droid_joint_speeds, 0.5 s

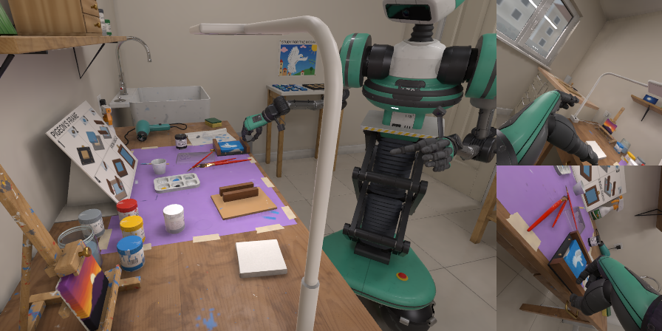R joints -41 13 47 133 -2 -71 20, 169 -593 795, -33 -40 -86, 68 -72 7, 11, tips 15 28 124, 15 65 125, 7 43 74, -10 40 66, -21 39 59. L joints -11 10 -21 131 -36 -15 105, 475 44 962, 65 -75 -12, -74 -58 -35, 96, tips 15 12 123, 21 -106 124, 4 -106 125, -13 -107 122, -28 -104 102. Torso joints 224. Base. Camera 1264 31 1223, -79 -45 -41, -50 87 1

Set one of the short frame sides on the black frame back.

[-0.06, 0.28, -0.02, 0.17, 0.33, 0.07, -0.29, 0.89, 0.000, 0.000, 0.000, 0.000, 0.005, 0.000, 0.000, 0.000, 0.000, 0.000, 0.000, 0.000, 0.000, 0.000, 0.000, 0.00, -0.01, 0.00, -0.01, 0.00, 0.01, 0.00, 0.00, 0.000, 0.000, 0.000, 0.000, 0.000, 0.000, 0.000, 0.000, 0.000, 0.000, 0.000, 0.000, 0.000, 0.000, 0.000, 0.002, 0.000, 0.000, 0.000]
